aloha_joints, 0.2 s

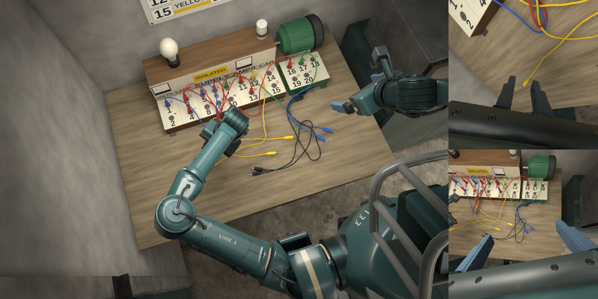R joints 149 26 -104 109 -67 76 63, 400 -41 1260, 53 8 -84, 26 -96 7, 110. L joints 112 50 -120 104 -98 91 1, 472 337 994, 8 41 -91, -75 -57 -33, 28. Torso joints 410. Base. Camera 80 329 2051, 34 -3 -94, -30 -95 -8
[1.963, 0.879, -2.091, 1.819, -1.713, 1.587, 0.021, 0.25, 2.601, 0.448, -1.821, 1.907, -1.169, 1.326, 1.107, 1.00, 0.410, 0.000, 0.000, 0.000]

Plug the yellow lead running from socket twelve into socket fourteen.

[1.930, 0.848, -2.166, 1.712, -1.674, 1.722, -0.267, 0.25, 2.601, 0.447, -1.821, 1.906, -1.169, 1.326, 1.107, 1.00, 0.410, 0.000, 0.000, 0.000]
